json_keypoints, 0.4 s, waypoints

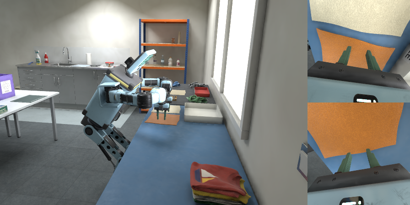R 439 -123 49, 0 -1 -100, 100 -3 0, 45. L 443 100 47, 1 0 -100, 100 -2 1, 45. Base. Camera 673 -1839 662, -16 95 -27, 98 18 2
{"right": {"points": [438.1, -122.7, 168.9, 406.2, -122.3, 48.7, 471.1, -124.5, 49.0]}, "left": {"points": [442.6, 100.1, 167.2, 476.2, 99.2, 47.4, 410.8, 100.7, 47.0]}, "base": [0.0, 0.0, 0.000]}

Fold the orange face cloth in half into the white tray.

{"right": {"points": [439.1, -121.8, 137.5, 407.3, -121.4, 17.4, 472.2, -123.7, 17.7]}, "left": {"points": [442.4, 100.8, 136.9, 476.2, 99.9, 17.2, 410.8, 101.4, 16.6]}, "base": [0.0, -0.2, 0.000]}
